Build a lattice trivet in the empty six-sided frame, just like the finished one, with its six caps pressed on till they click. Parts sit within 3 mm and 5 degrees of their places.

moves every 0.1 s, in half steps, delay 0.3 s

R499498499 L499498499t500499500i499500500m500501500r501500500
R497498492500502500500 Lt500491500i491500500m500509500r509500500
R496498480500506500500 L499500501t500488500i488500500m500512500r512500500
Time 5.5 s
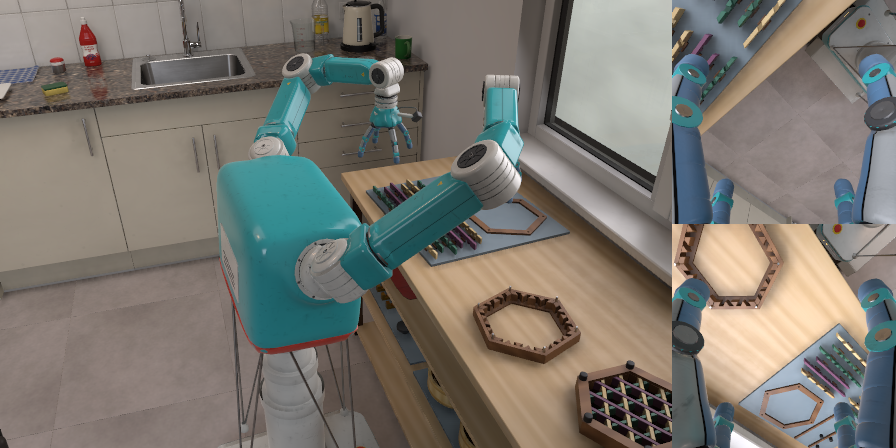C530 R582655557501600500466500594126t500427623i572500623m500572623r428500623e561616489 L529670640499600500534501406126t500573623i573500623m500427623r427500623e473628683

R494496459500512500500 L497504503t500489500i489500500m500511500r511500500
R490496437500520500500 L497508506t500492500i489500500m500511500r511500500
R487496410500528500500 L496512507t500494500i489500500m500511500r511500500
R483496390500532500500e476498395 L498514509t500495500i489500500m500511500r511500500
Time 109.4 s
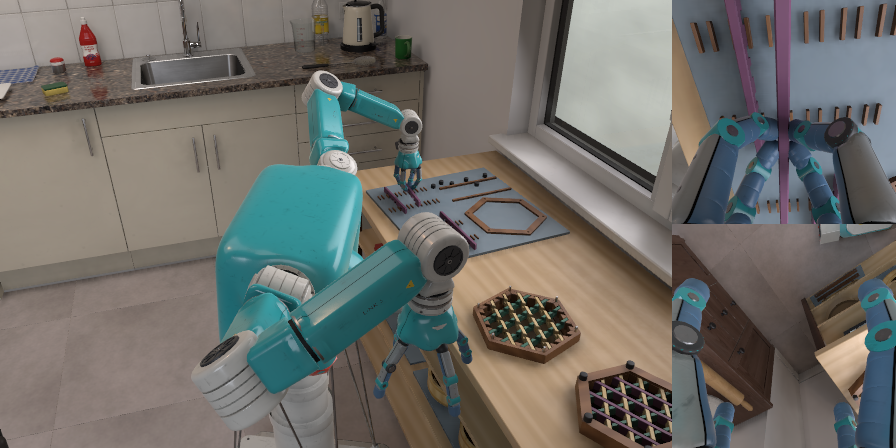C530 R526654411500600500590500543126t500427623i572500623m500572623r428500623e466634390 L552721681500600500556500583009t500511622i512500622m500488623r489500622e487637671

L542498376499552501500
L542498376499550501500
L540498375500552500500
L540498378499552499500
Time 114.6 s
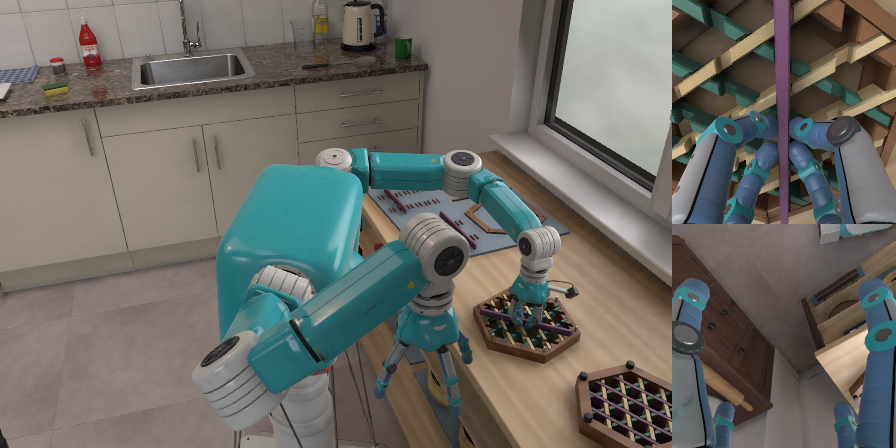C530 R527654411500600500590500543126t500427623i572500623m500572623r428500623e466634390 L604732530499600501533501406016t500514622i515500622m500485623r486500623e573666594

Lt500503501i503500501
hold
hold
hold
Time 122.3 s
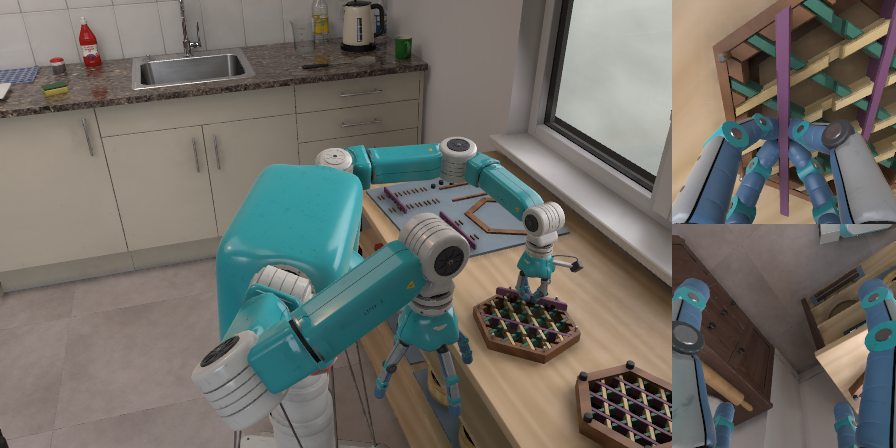C530 R527654410500600500590500543126t500427623i572500623m500572623r428500623e466634390 L612727547501600500534500406009t500511623i511500623m500489623r488500622e572663608

L499508501498500496500i480501488m501516491
L500504500i480501488m502516491
L499502501i480501488m502516491r515501491
L496500502i480501488m502516491r515501491
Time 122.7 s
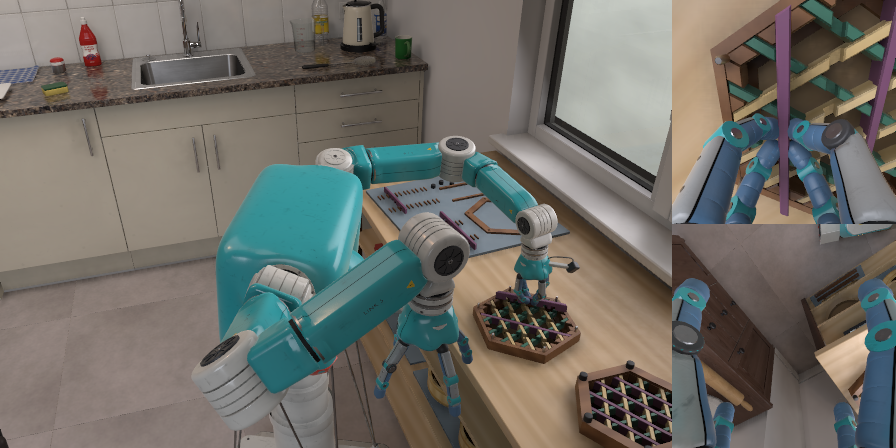C530 R527654411500600500590500543126t500427623i572500623m500572623r428500623e466634390 L612730547507600498533496406009t500511623i511500623m500489623r488500622e572664610

L493500502i480501488m502516491r515501491
L496502502501500501500i480501488m502516491r514501492
L499504501502500504500i480501488m502516491r514501492
L500502500502500504500i480501487m502516491r514501491
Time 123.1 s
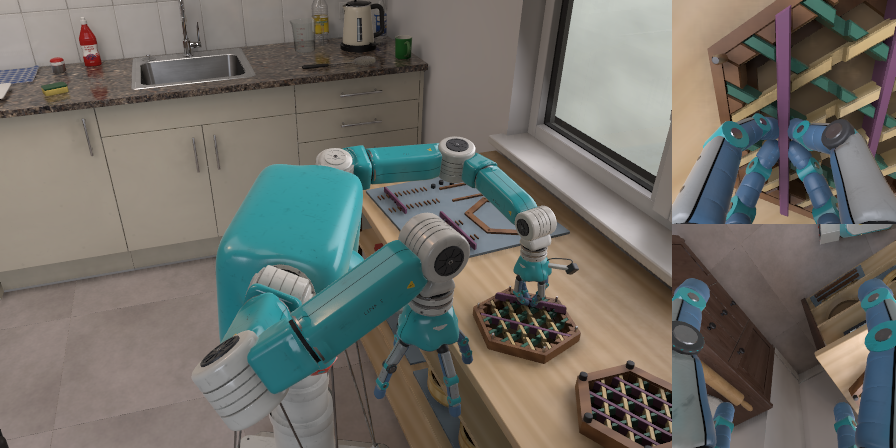C530 R527654411500600500590500543126t500427623i572500623m500572623r428500623e466634390 L611731548507600498533496406009t500511623i511500623m500489623r489500622e572664611

L500500500502500504500i480501487m502516491r514501491
Li480501487m502516491r514501491
Li480501488m502516491r514501492
Li481501488m502516491r514501492
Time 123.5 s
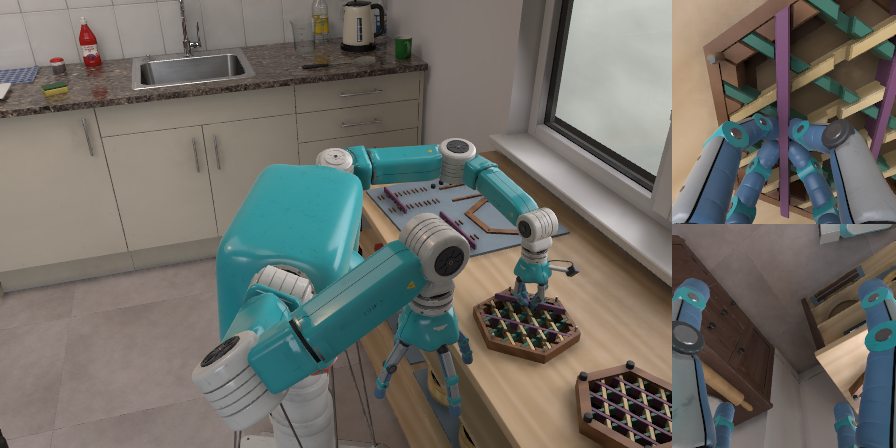C530 R527654411500600500590500543126t500427623i572500623m500572623r428500623e466634390 L611732548504600499534498406009t500511623i511500623m500489623r488500622e572665609

Li480501488m502516491r514501492
Lt500490495i485501492m502512494r511501495
Lt500497498i495500497m501504498r504500498
Lt500501500i501500500m500499500r499500500
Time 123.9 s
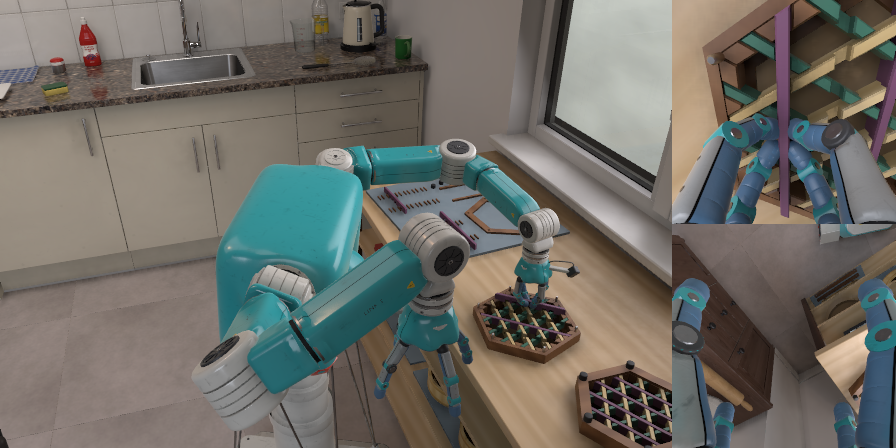C530 R527654411500600500590500543126t500427623i572500623m500572623r428500623e466634390 L611732548504600499533498406009t500511623i511500623m500489623r488500622e572665609

Lt500502500i502500500m500498500r498500500
Lt500503500i503500500m500497500r497500500
Lt500504499i503500499m500496499r496500499
Lt500507499i507500499m500493500r492500500
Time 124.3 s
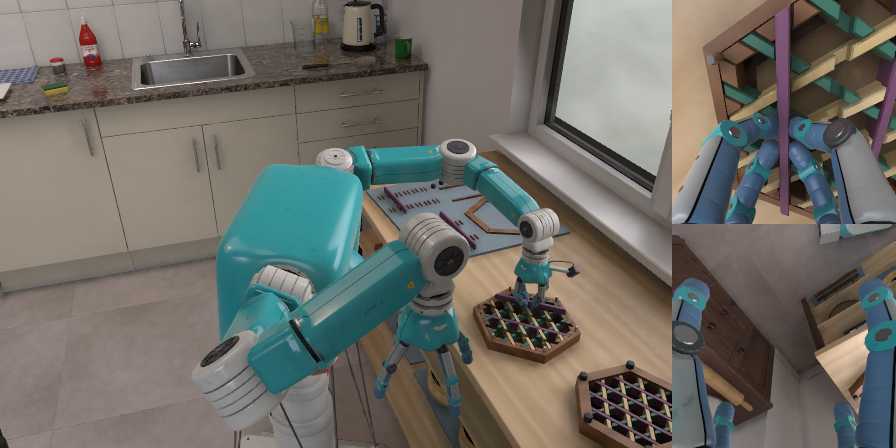C530 R527654411500600500590500543126t500427623i572500623m500572623r428500623e466634390 L611732548504600499533498406013t500513624i513500624m500487623r486500622e572665609

Lt500505499m500495500
Lt500503500i504500500r497500501
Lr500500501
hold
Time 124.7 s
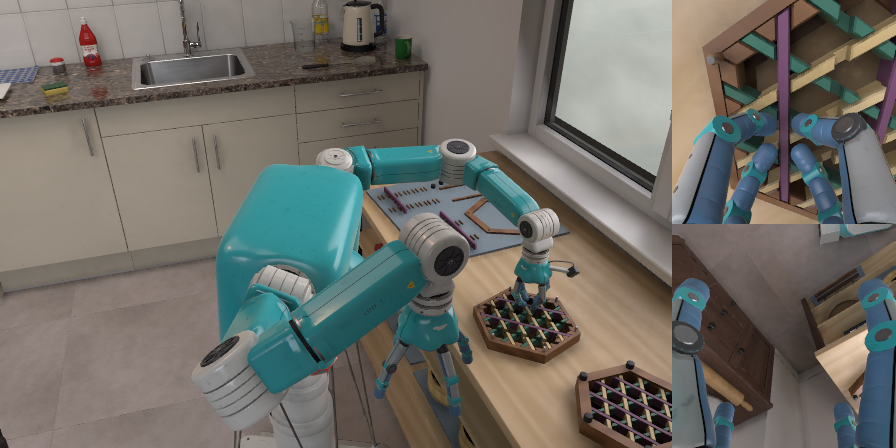C530 R527654411500600500590500543126t500427623i572500623m500572623r428500623e466634390 L611732548504600499533498406025t500519623i518500623m500481623r480500622e572665609

hold
L499480499
L499462501
L495452514500504500500
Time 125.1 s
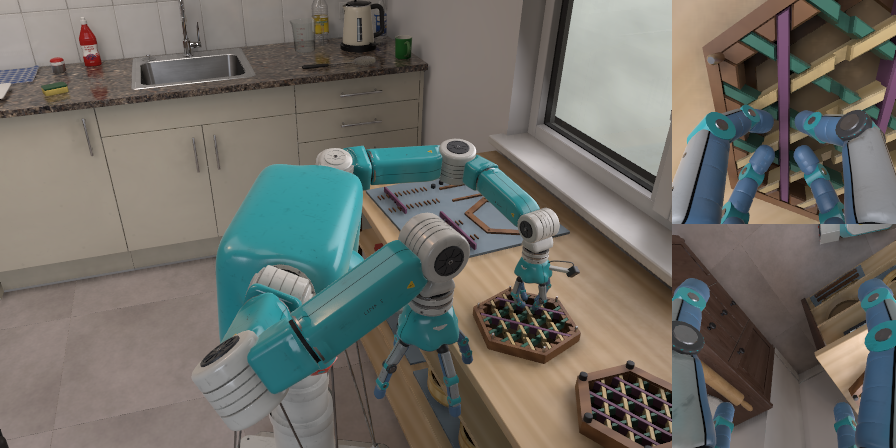C530 R527654411500600500590500543126t500427623i572500623m500572623r428500623e466634390 L611731548504600499533498406026t500520623i520500623m500480623r480500623e572665609

L487456532500508500500
L482474556500514500500
L476490581501520501500
L468498604501524501500
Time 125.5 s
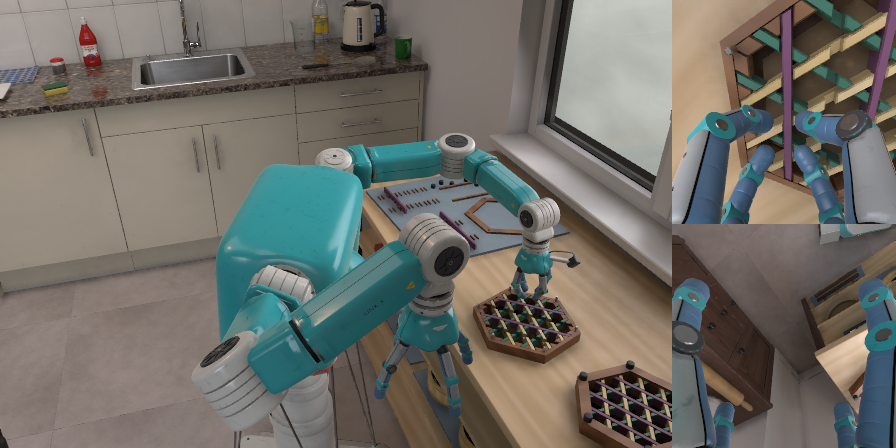C530 R527654410500600500590500543126t500427623i572500623m500572623r428500623e466634390 L610723552504600499529498404026t500520623i520500623m500480623r480500623e571660613

L464498618501528501500
L461496624501530501500
Re501500501 L461496624501530501500e436480598
L461498627501530501500
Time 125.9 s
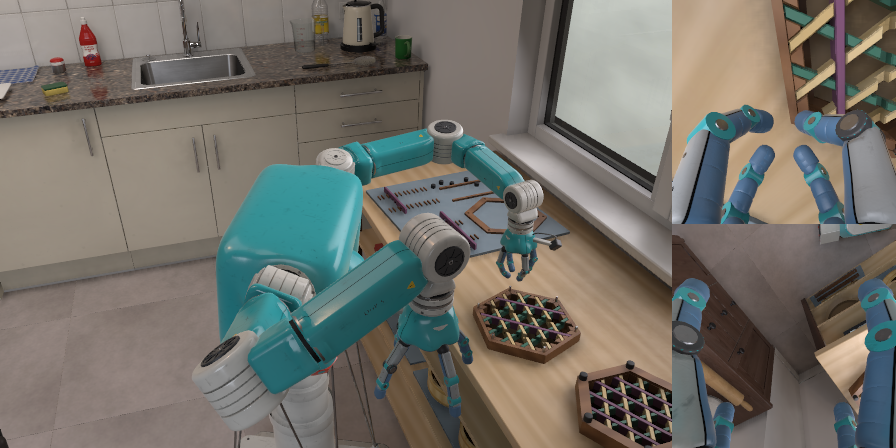C530 R527654411500600500590500543126t500427623i572500623m500572623r428500623e466634390 L604723572503600499513499401026t500520623i520500623m500480623r480500623e564658633

L462498625503530503500
L462498625503530503500
L461498627501532501500
L461498624500530503500
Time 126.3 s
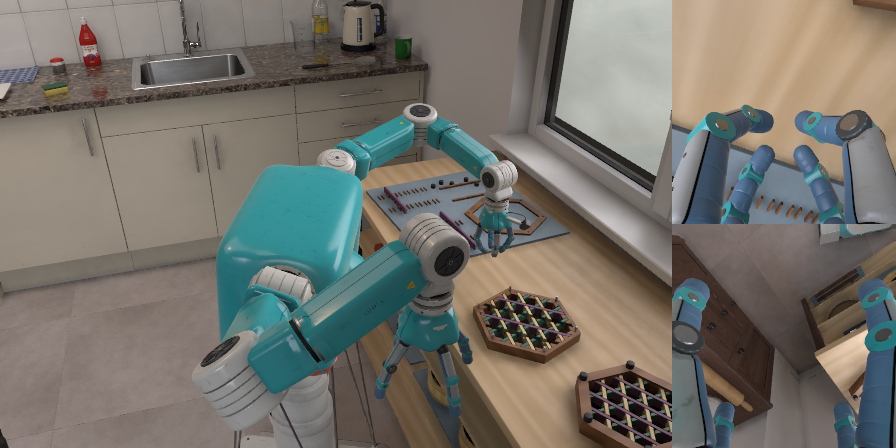C530 R527654411500600500590500543126t500427623i572500623m500572623r428500623e466634390 L595722603502600500488500401026t500520623i520500623m500480623r480500623e549655654

L462498619500530503500
L468498604501526501500
L475498585501520501500
L482504559500514500500
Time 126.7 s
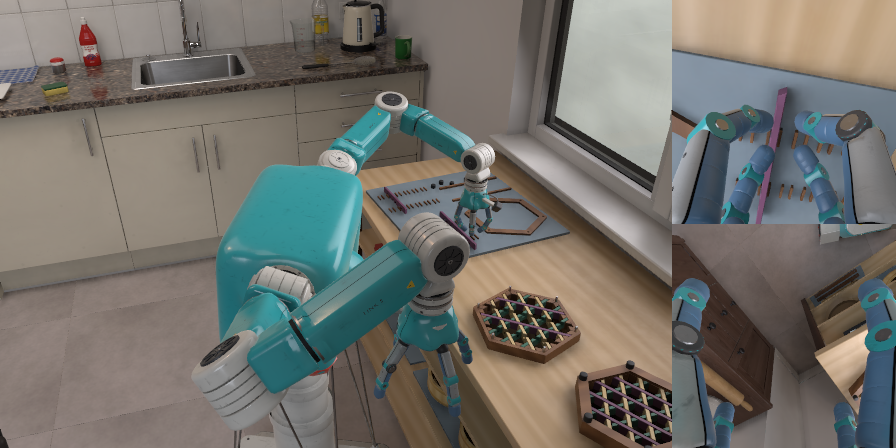C530 R527654411500600500590500543126t500427623i572500623m500572623r428500623e466634390 L587723626500600500468500405026t500520623i520500623m500480623r480500623e530650667

L489512536500510500500
L494516516
L499514504
hold
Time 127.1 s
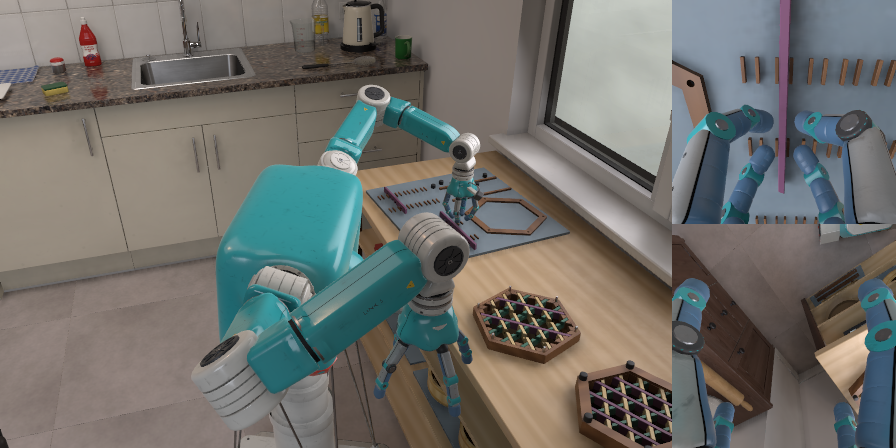C530 R527654411500600500590500543126t500427623i572500623m500572623r428500623e466634390 L583725640500600500457500410026t500520623i520500623m500480623r480500623e521648670

L500500500
hold
hold
L499506499
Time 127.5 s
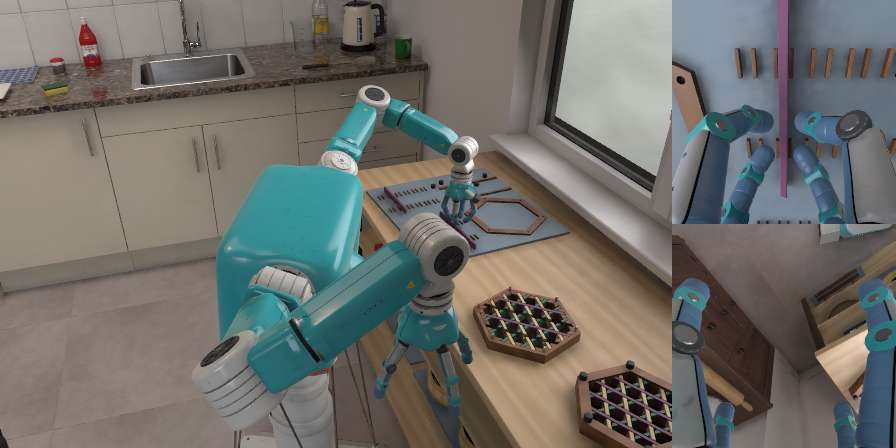C530 R527654411500600500590500543126t500427623i572500623m500572623r428500623e466634390 L583726641500600500457500410026t500520623i520500623m500480623r480500623e521649670

L499516499
L500522500
L500524500
L500520500
L499516501t500496500i496500500m500503500r504500500
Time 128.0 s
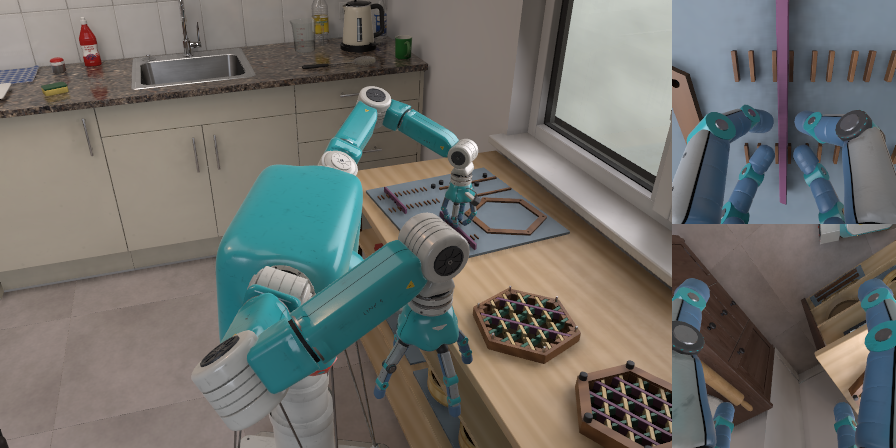C530 R527654411500600500590500543126t500427623i572500623m500572623r428500623e466634390 L583729640500600500457500410026t500520623i520500623m500480623r480500623e522650670

L499510501i495500500m500504500r505500500
Lt500496500m500504500r505500500
Lt500496500i495500500m500505500r505500500
Lt500496500i495500500m500505500r505500500
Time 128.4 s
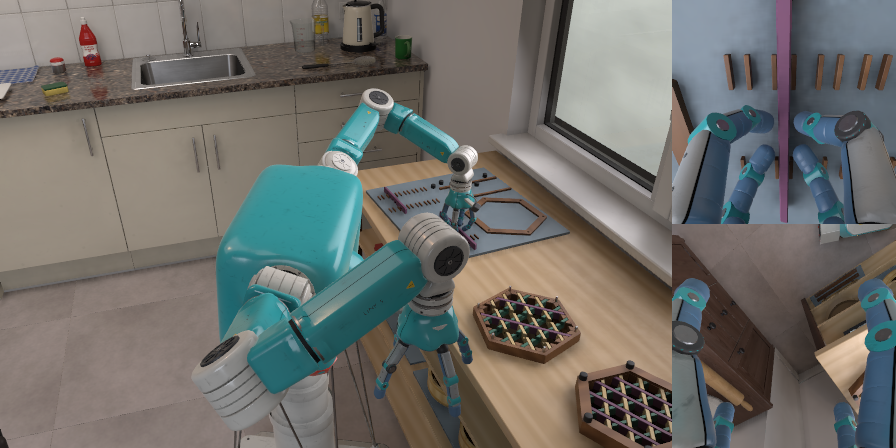C530 R527654411500600500590500543126t500427623i572500623m500572623r428500623e466634390 L583734641500600500457500410021t500517623i517500623m500483623r483500623e523651670

Lt500496500i495500500m500505500r505500500
Li499500500m500505500r501500500
Lt500496498i493500496m500506497r507500496
Lt500492495i486500492m500512492r514500492
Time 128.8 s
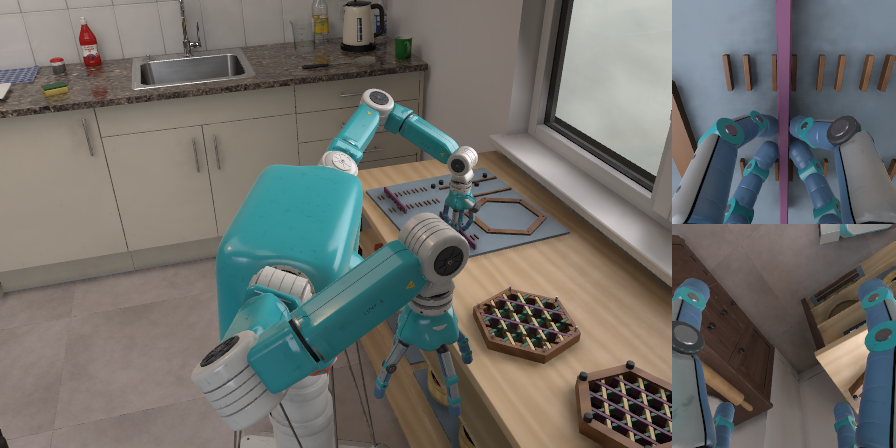C530 R527654411500600500590500543126t500427623i572500623m500572623r428500623e466634390 L583734641500600500457500410013t500513623i513500624m500486624r487500624e524651670

L500496500t500488492i481500488m500517488r519500488
L499478499t500489493i483500490m500516490r518500489
L500458494t500490494r517500490
L502442480500496500500t500490495m500515492
L509438460500490500500
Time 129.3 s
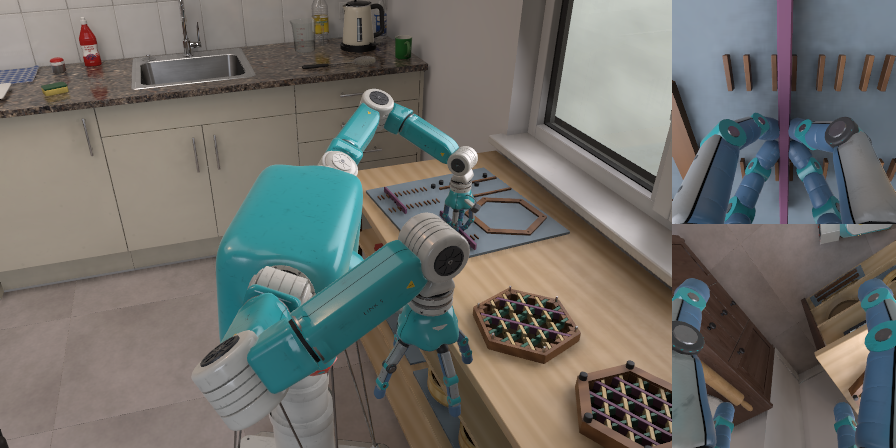C530 R527654411500600500590500543126t500427623i572500623m500572623r428500623e466634390 L583733640500600500457500410009t500512622i511500622m500489622r489500622e523651670

L516454431500484500500e537496483
L522476404500478500500e560504473
L527490384500474500500
L529496372499472501500
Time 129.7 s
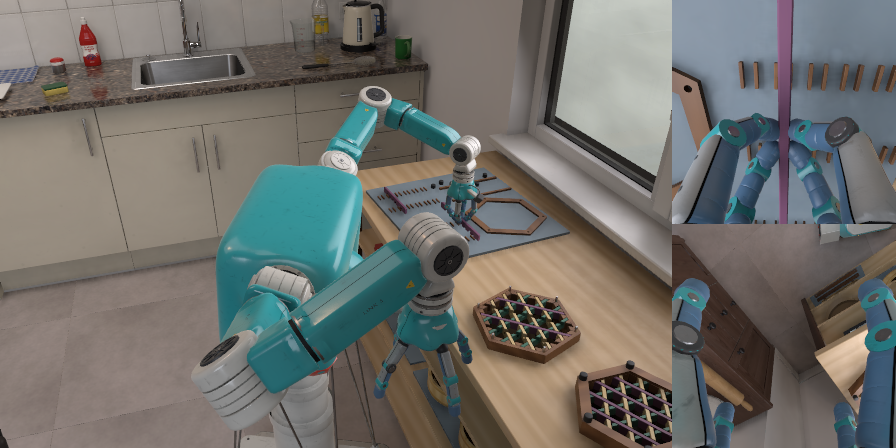C530 R527654411500600500590500543126t500427623i572500623m500572623r428500623e466634390 L585722634500600500462500408009t500512622i511500622m500489622r489500622e526649668

L530498368500470500500
L529498370500470500500
L529498370500470500500e585516418
L531496367500470500500e581510404
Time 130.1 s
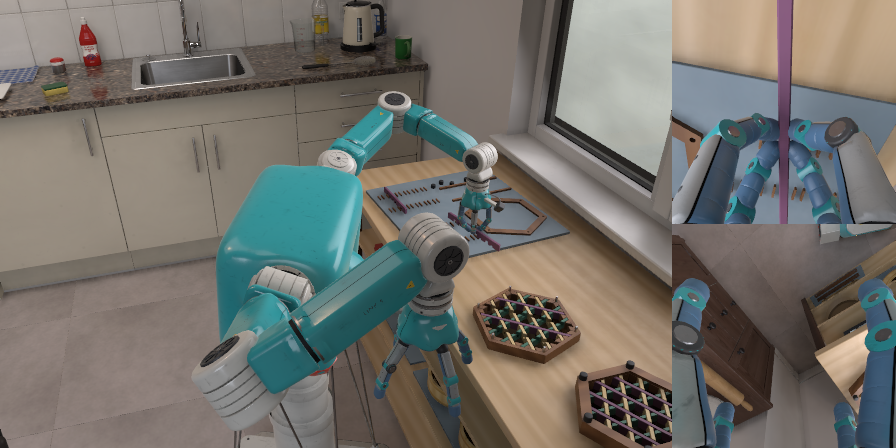C530 R527654411500600500590500543126t500427623i572500623m500572623r428500623e466634390 L591720608500600500480500402009t500512622i511500622m500489622r489500622e544653658

L531496367500470500500e574508397
L527498368499470499500
L529496370499470499500
L529496372499472499500
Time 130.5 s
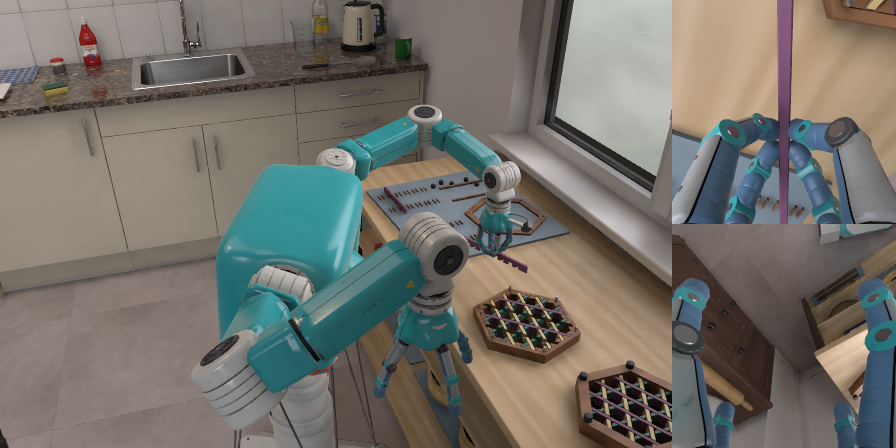C530 R527654410500600500590500543126t500427623i572500623m500572623r428500623e466635390 L599720576499600501505501400009t500512622i511500622m500489622r489500622e562656637

L525498385500474500500
L521500408500480500500
L514510434499486499500
L508524461500490497500
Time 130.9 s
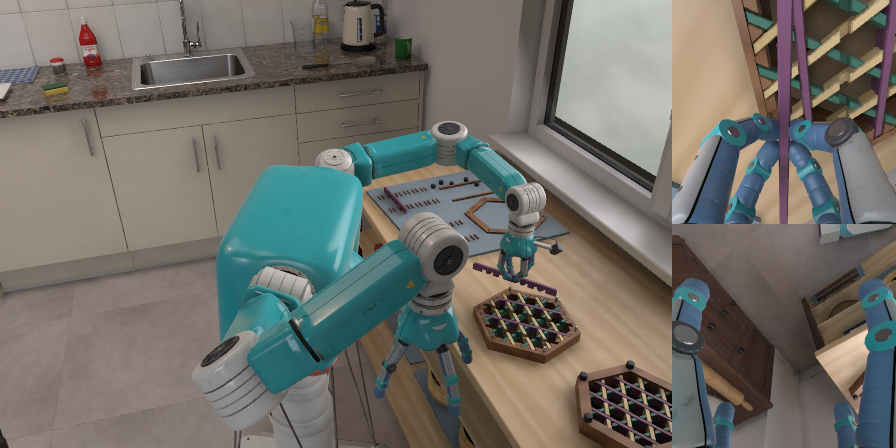C530 R527654410500600500590500543126t500427623i572500623m500572623r428500623e466634390 L604720552500600500524501403009t500512622i511500622m500489622r489500622e572658612

L503532484
L500528497
L499514501
hold
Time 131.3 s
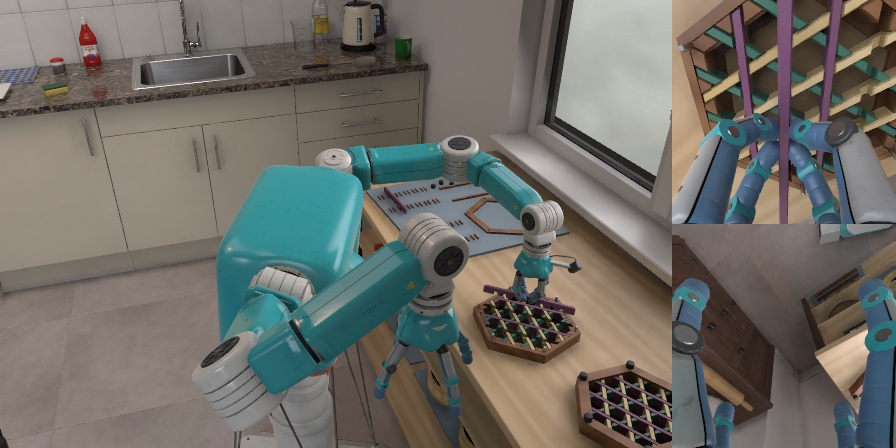C530 R527654410500600500590500543126t500427623i572500623m500572623r428500623e466634390 L608724539500600501534501406009t500512622i511500622m500489622r489500622e573662601

hold
L500504500497500494500t500490494i485501491r516501491
L500510500494500492500
L499510501
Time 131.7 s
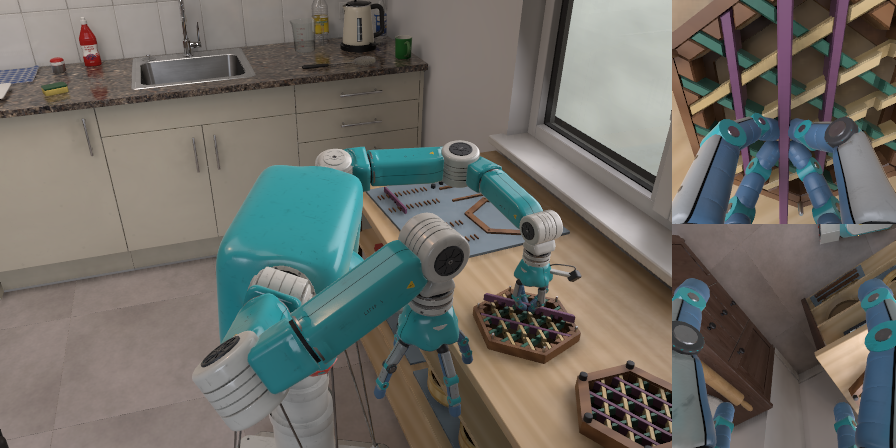C530 R527654410500600500590500543126t500427623i572500623m500572623r428500623e466634390 L608727539500600501534501406009t500512622i511500622m500489622r489500622e573663602

L500506500
L499504499
L497504500
L496502502
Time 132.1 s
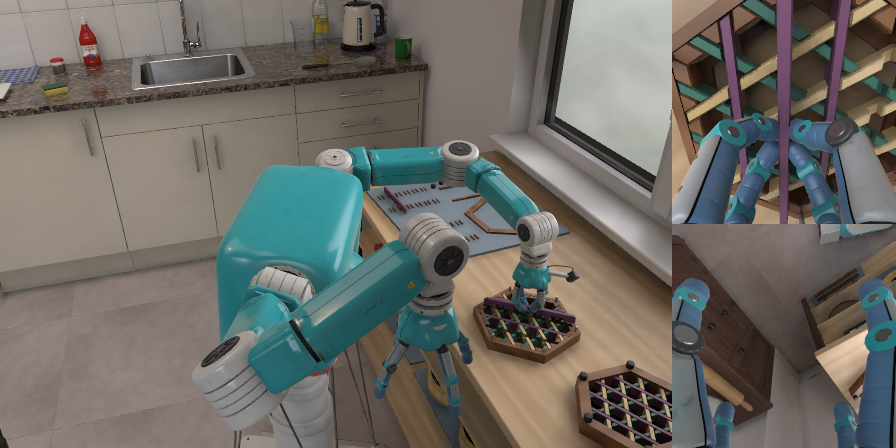C530 R527654411500600500590500543126t500427623i572500623m500572623r428500623e466634390 L608730539504600498534497406009t500512622i511500622m500489622r489500622e573664603

L493500502
L496500502501500501500
L499504501502500504500
L500504500
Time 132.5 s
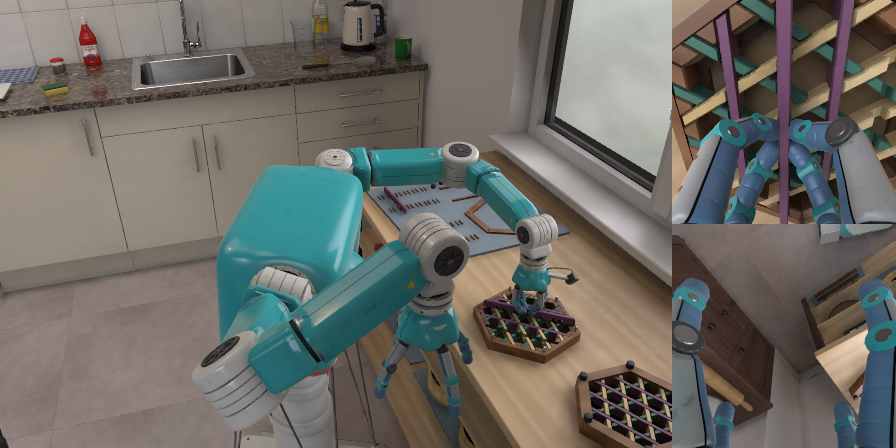C530 R527654411500600500590500543126t500427623i572500623m500572623r428500623e466634390 L608731539504600498534497406009t500512622i511500622m500489622r489500622e573665604

L501502499501500501500
hold
hold
hold
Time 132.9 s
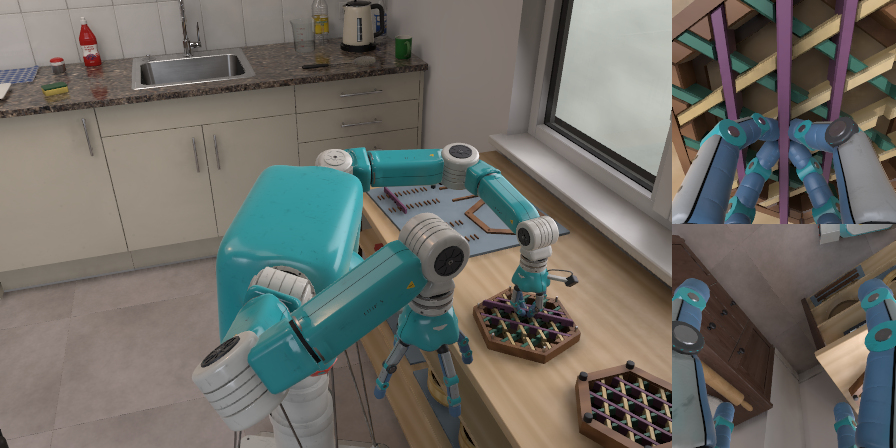C530 R527654411500600500590500543126t500427623i572500623m500572623r428500623e466634390 L607732539501600499534499406009t500512622i511500622m500489622r489500622e573666602

Lt500495497i492501496m500508496r509501496
Lt500499500i499500500m500501500r501500500
Lt500501500i501500500m500499500r499500500
Lt500502500i502500500m500498500r498500500
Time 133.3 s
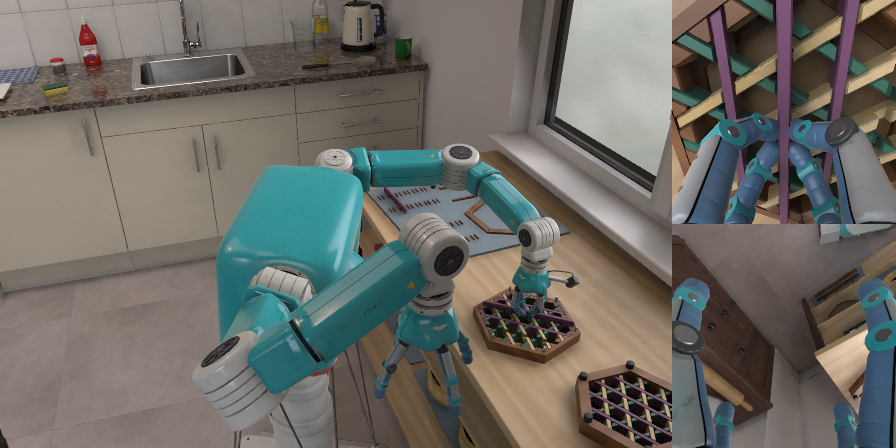C530 R527654411500600500590500543126t500427623i572500623m500572623r428500623e466634390 L608732539501600499534499406009t500512622i511500622m500489622r489500622e573666602

Lt500504499i503500499m500497499r496500499
Lt500505500i505500500m500495500r494500500
Lt500506500i506500500m500494500r493500500
Lt500503501r496500501
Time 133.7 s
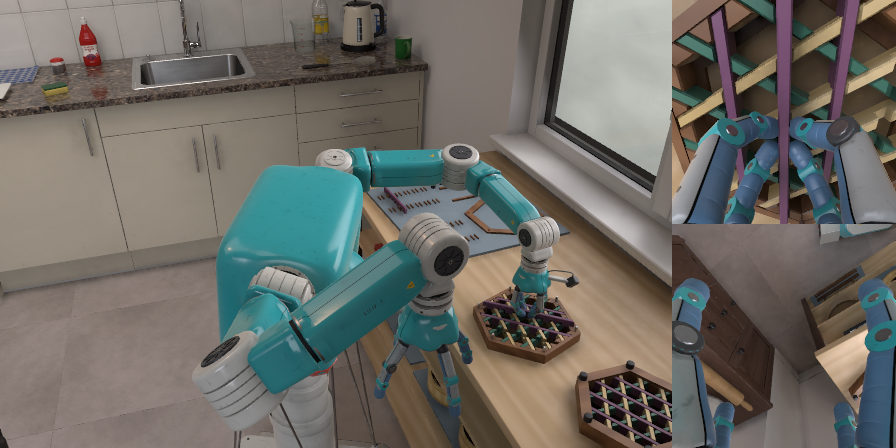C530 R527654411500600500590500543126t500427623i572500623m500572623r428500623e466634390 L608732539502600499534499406014t500514622i514500623m500486623r487500623e573665602

hold
Li501500501m500499501
hold
hold
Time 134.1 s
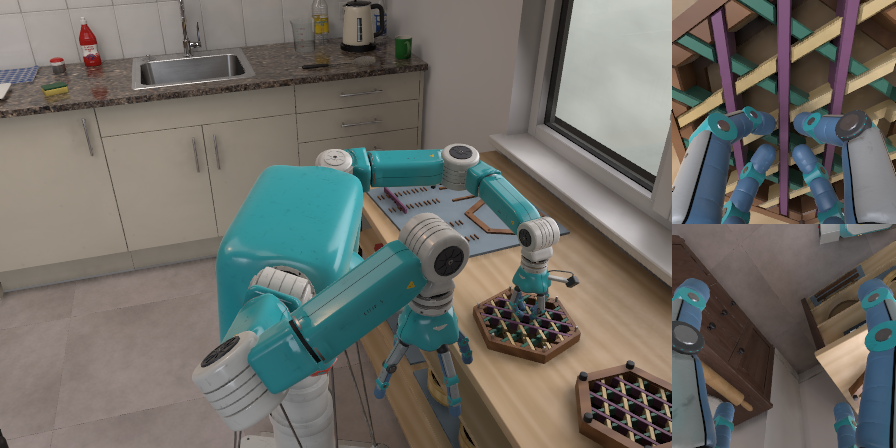C530 R527654411500600500590500543126t500427623i572500623m500572623r428500623e466634390 L608732539502600499534499406025t500520623i519500622m500481622r481500623e573666602

L497480500
L497462503500498500500r498500501
L494452513500494500500r499500500
L486454528500488500500
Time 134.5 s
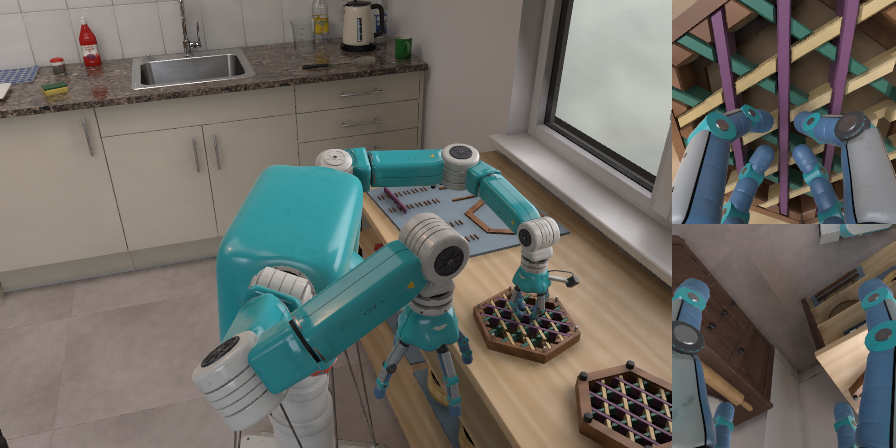C530 R527654411500600500590500543126t500427623i572500623m500572623r428500623e466634390 L608732539501600500534499406026t500519623i520500623m500480623r481500623e573665602

L474470552500476500500
L467488575499466501500
L460498596499458501500
L452498610499452501500
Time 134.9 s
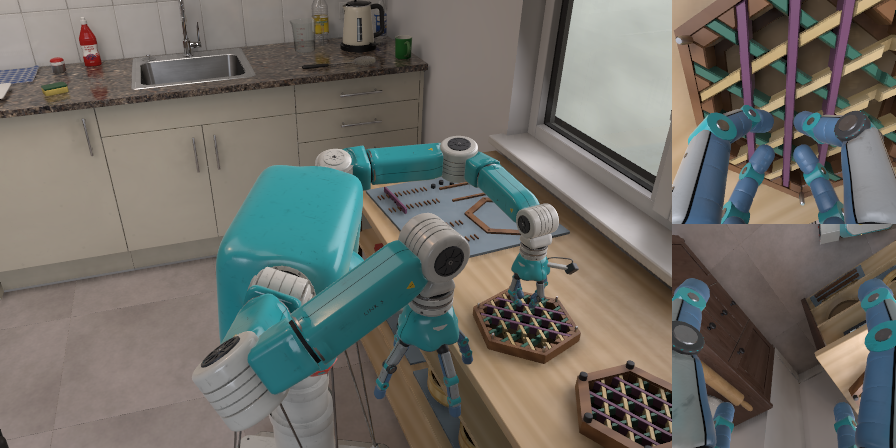C530 R527654410500600500590500543126t500427623i572500623m500572623r428500623e466634390 L605722545502600500544499410026t500519623i520500623m500480623r480500623e572660610

L446498616500448503500e452478613
L445498618500446503500
L448498617501448501500
L448498617500448500500
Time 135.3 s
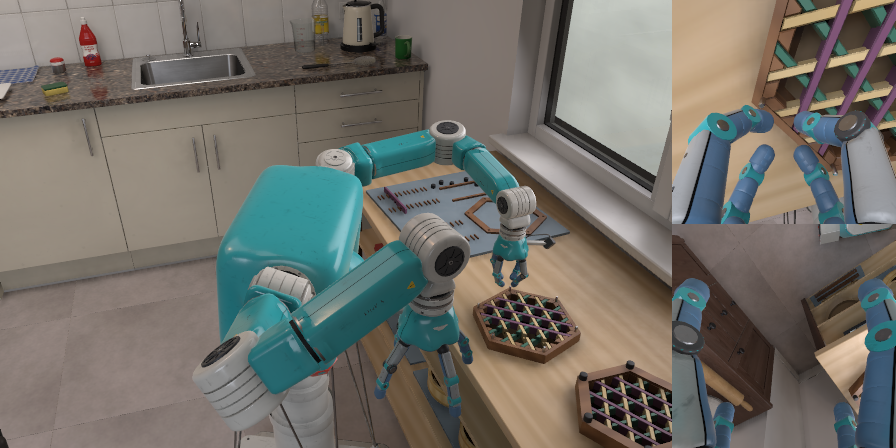C530 R527654411500600500590500543126t500427623i572500623m500572623r428500623e466634390 L595722568501600499572498431026t500519623i520500623m500480623r480500623e564656634

L448498617499448501500
L448498617500446503500
L449498616500448503500
L448496617500448500500
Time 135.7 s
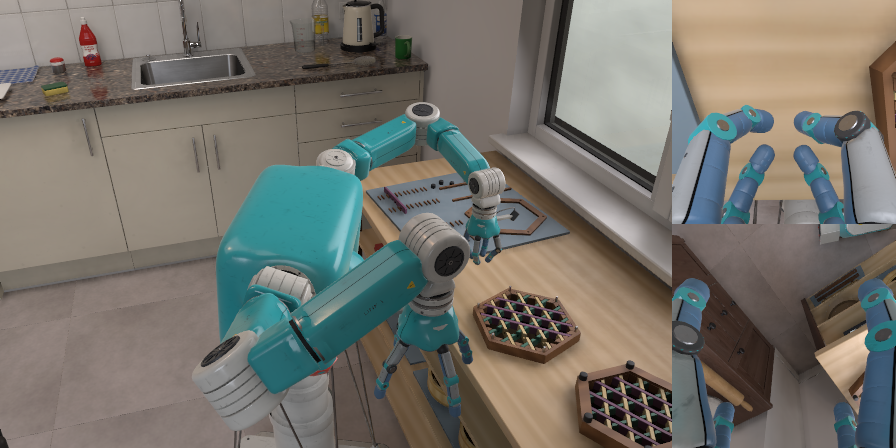C530 R527654411500600500590500543126t500427623i572500623m500572623r428500623e466634390 L583722594501600499593498464026t500519623i520500623m500480623r480500623e547652655

L447496619500448500500
L448498617500448503500
L448498617500448503500
L448498617500448500500
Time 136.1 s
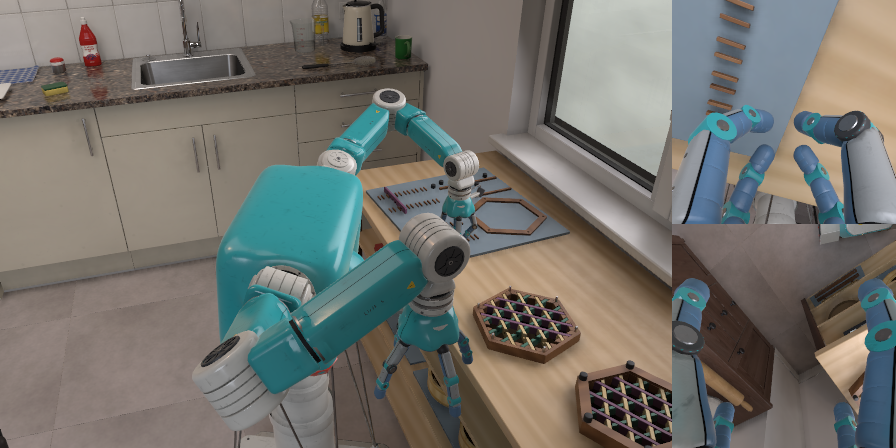C530 R527654411500600500590500543126t500427623i572500623m500572623r428500623e466634390 L572722619501600499600499503026t500519623i520500623m500480623r480500623e523647669

L447498619500448500500
L448498617501448501500e412480499
L449498616501448501500
L451498614500448500500
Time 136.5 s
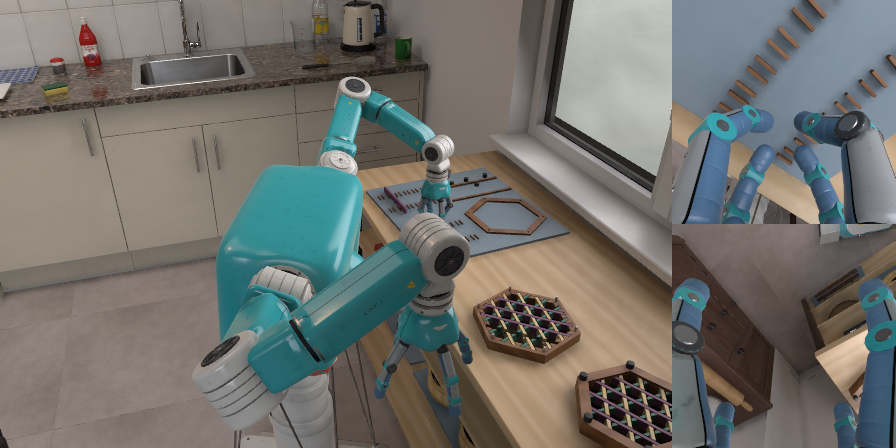C530 R526654411500600500590500543126t500427623i572500623m500572623r428500623e466634390 L561722645501600499591500542026t500519623i520500623m500480623r480500623e499640672

L449498616500448500500
L450498612500452500500
L457498596501458501500e473498494
L466498577501466501500
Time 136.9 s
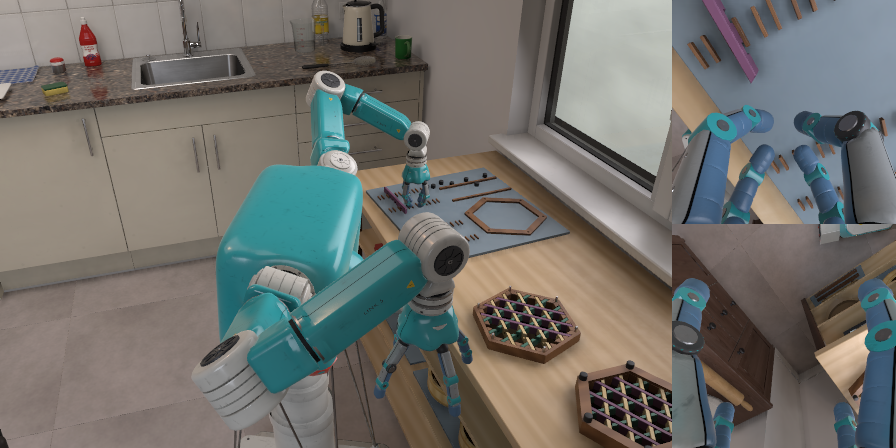C530 R527654411500600500590500543126t500427623i572500623m500572623r428500623e466634390 L551722667500600500571500571026t500519623i520500623m500480623r480500623e485636670

L477506552500476500500
L487512532500486500500
L495514514
L499514504
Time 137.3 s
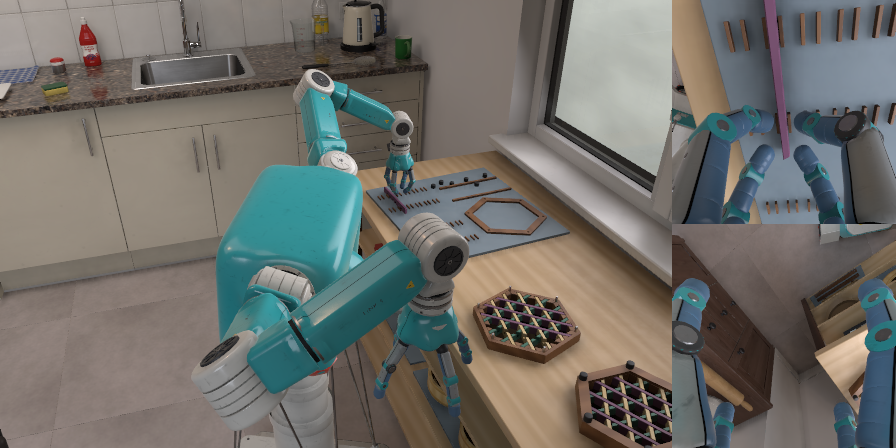C530 R526654411500600500590500543126t500427623i572500623m500572623r428500623e466634390 L542723688500600500546500589026t500519623i520500623m500480623r480500623e480636669

hold
hold
L499498499
hold
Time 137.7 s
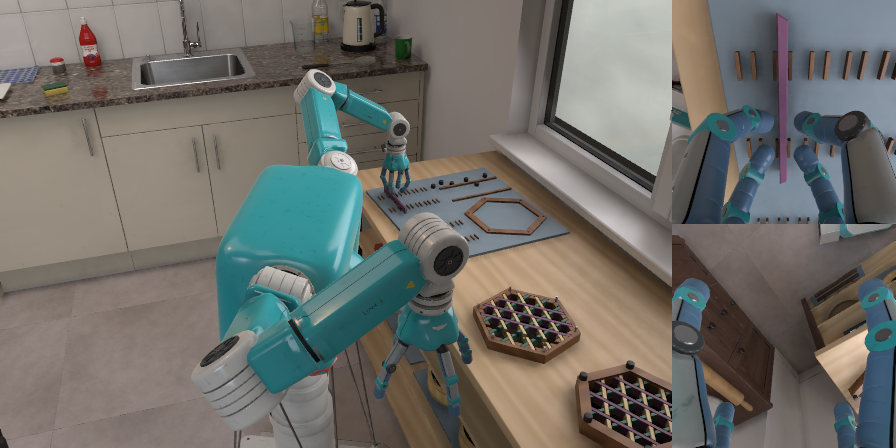C530 R527654411500600500590500543126t500427623i572500623m500572623r428500623e466634390 L541726689500600500543500590026t500519623i520500623m500480623r480500623e482636670

hold
L499506499
L498514496
L498520496
L500524497
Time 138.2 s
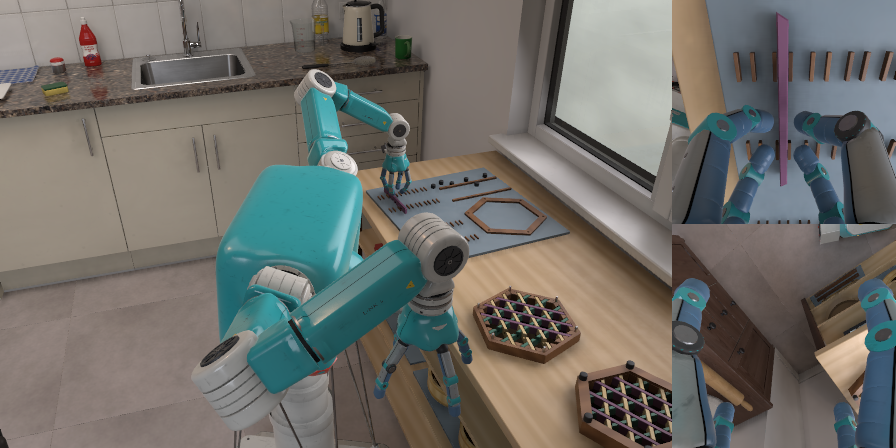C530 R527654411500600500590500543126t500427623i572500623m500572623r428500623e466634390 L541727689500600500543500590026t500519623i520500623m500480623r480500623e482636670

L500522500
L500516500t500496500i495500500m500505500r504500500
L500508500t500495500i494500500m500506500r505500500
L500502500i494500500m500506500r505500500
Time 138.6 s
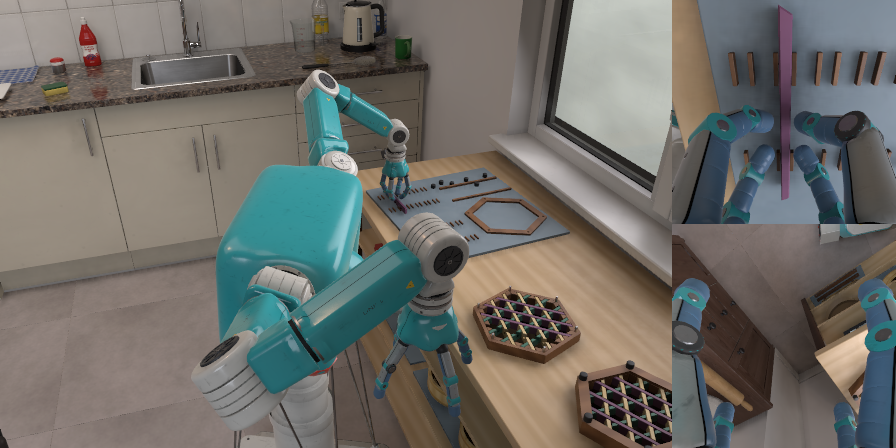C530 R527654411500600500590500543126t500427623i572500623m500572623r428500623e466634390 L541732689500600500544500590025t500519623i520500623m500480623r480500623e484637671

Lt500495500i494500500m500506500r506500500
Lt500495500i494500500m500506500r506500500
Lt500501500m500506500r506500500
Lt500497498i494500497m500506497r505500497
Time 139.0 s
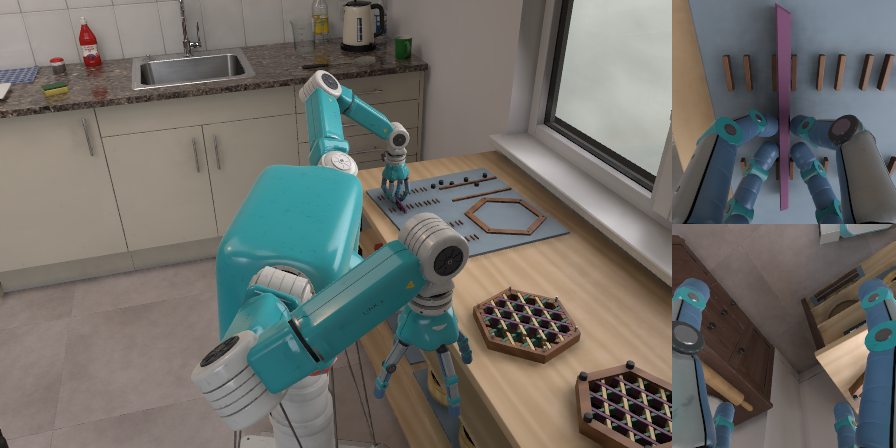C530 R527654411500600500590500543126t500427623i572500623m500572623r428500623e466634390 L541733689500600500544500590014t500514623i514500624m500486624r485500624e485637671

Lt500492495i487500492m500512492r511500493
Lt500487493i482500488m500518488r517500489
L500496500t500487493r518500489
L500480500t500488494r517500490
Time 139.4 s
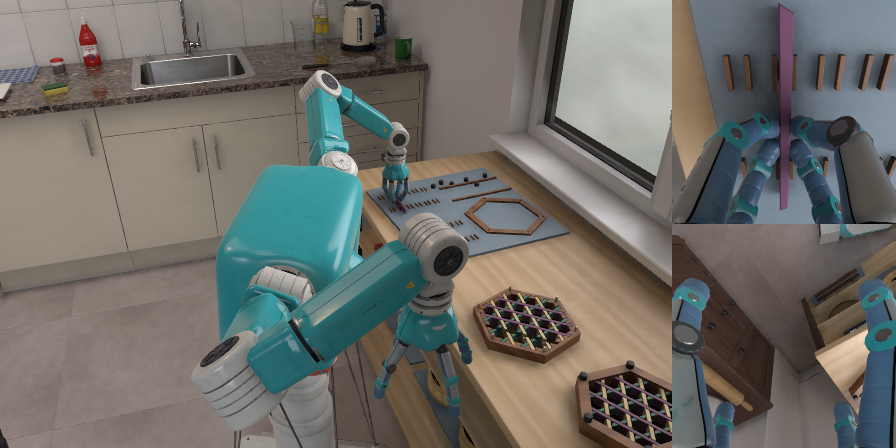C530 R527654411500600500590500543126t500427623i572500623m500572623r428500623e466634390 L541733689500600500544500590011t500513623i511500624m500489624r487500623e485637671

L501460496
L505442480500508500500t500489494e471494493
L511436461500516500500
L522454434500526500500
